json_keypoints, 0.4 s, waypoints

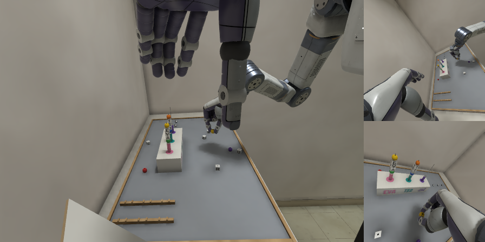R 404 -253 114, 6 6 -100, 72 -69 0, 2, tips 15 34 124, 16 58 126, 6 44 67, -10 41 59, -21 39 54. L 479 150 363, 11 -23 -97, -40 88 -26, 96, tips 15 12 123, 21 -106 124, 4 -106 125, -13 -107 122, -28 -104 102. Base. Camera 493 349 408, 3 -92 -39, -100 -1 -7
{"right": {"points": [397.4, -260.3, 233.1, 396.2, -245.0, 113.6, 412.3, -260.5, 113.6], "thumb": [15.4, 33.5, 124.2], "index": [16.1, 57.9, 126.1], "middle": [6.2, 43.8, 67.2], "ring": [-9.9, 40.9, 59.1], "little": [-21.1, 39.4, 53.8]}, "left": {"points": [465.9, 178.2, 479.1, 455.8, 201.4, 348.2, 502.1, 99.3, 378.0], "thumb": [15.0, 12.0, 123.1], "index": [21.1, -105.7, 124.2], "middle": [4.0, -106.2, 125.3], "ring": [-12.5, -106.9, 121.5], "little": [-28.1, -104.4, 102.2]}, "base": [0.0, 0.0, 0.000]}

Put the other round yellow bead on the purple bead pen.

{"right": {"points": [463.7, -306.1, 282.7, 460.5, -291.9, 163.2, 477.9, -301.8, 163.2], "thumb": [16.1, 44.2, 121.7], "index": [17.7, 47.8, 121.9], "middle": [6.2, 43.8, 63.6], "ring": [-10.1, 41.4, 57.2], "little": [-21.2, 40.4, 51.4]}, "left": {"points": [465.7, 178.8, 479.2, 455.7, 201.9, 348.3, 502.0, 99.8, 378.1]}, "base": [0.0, 0.2, 0.000]}
